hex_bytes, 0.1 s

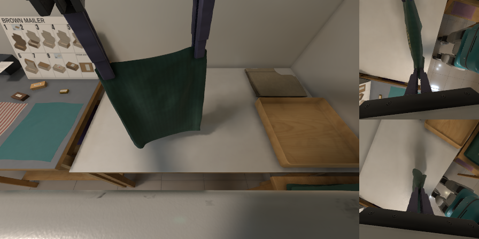R 45 175 326, 0 100 0, 37 0 -93, 8. L -157 175 245, 0 100 0, 37 0 -93, 8. Base. Head 0 56. Camera 1360, 0 83 56, 100 0 0

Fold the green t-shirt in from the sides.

7E78367FD806804889F057EC7BE80380080088EF0A800800800800800
